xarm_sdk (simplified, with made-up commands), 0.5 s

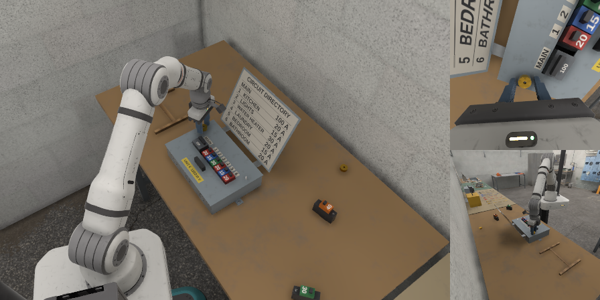R 567 -342 935, 0 0 -100, -73 68 0, 38. Base. Camera -388 -218 2019, 60 -13 -79, -24 -97 -2
arm.set_servo_cartesian([567.3, -341.6, 935.3, 180.0, 0.3, -133.0])
arm.set_gripper_position(295)
base.move(0.0, 0.0, 0.0)

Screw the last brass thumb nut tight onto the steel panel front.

arm.set_servo_cartesian([522.6, -312.6, 992.7, 180.0, 0.3, -133.0])
arm.set_gripper_position(496)
